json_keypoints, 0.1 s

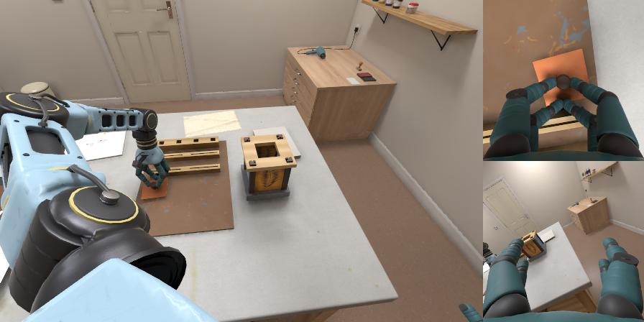R 424 -168 246, 72 68 -16, 57 -70 -43, 112, tips 19 -66 131, 19 66 131, -19 66 131, -19 -66 131. L 253 622 34, -18 -15 -97, -63 77 0, 16, tips 19 15 131, 19 -16 131, -19 -7 127, -19 6 128. Base. Head 45 45. Camera 109 59 622, 51 50 -70, 70 -71 0
{"right": {"points": [338.4, -249.1, 265.1, 387.0, -121.5, 274.2, 461.9, -213.9, 217.8], "thumb": [18.6, -65.8, 131.2], "index": [18.6, 65.7, 131.2], "middle": [-18.6, 65.7, 131.2], "ring": [-18.6, -65.7, 131.2]}, "left": {"points": [275.6, 640.4, 150.5, 242.1, 635.9, 34.0, 264.7, 608.2, 34.1], "thumb": [18.5, 15.4, 130.7], "index": [18.6, -16.5, 130.6], "middle": [-18.6, -6.8, 127.4], "ring": [-18.6, 5.6, 127.6]}, "base": [0.0, 0.0, 0.000], "head": [0.780, 0.779]}

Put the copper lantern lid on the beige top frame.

{"right": {"points": [338.4, -249.1, 265.0, 386.9, -121.5, 274.3, 461.9, -213.8, 217.8]}, "left": {"points": [276.0, 640.4, 156.5, 247.3, 630.1, 40.0, 260.4, 614.1, 40.0], "thumb": [18.5, 2.1, 125.0], "index": [18.6, 2.0, 123.4], "middle": [-18.6, 3.2, 123.0], "ring": [-18.6, -4.4, 122.3]}, "base": [0.0, 0.2, 0.000], "head": [0.779, 0.779]}
